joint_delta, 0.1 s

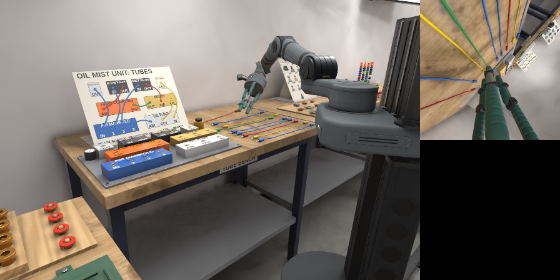R joints 49 12 67 57 -9 123 4, 453 -316 893, 19 79 -59, -92 36 19, 28. Torso joints 714. Base. Camera 253 963 1184, 26 -91 -33, -96 -28 0

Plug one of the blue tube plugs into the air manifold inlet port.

R467542521506569460589500
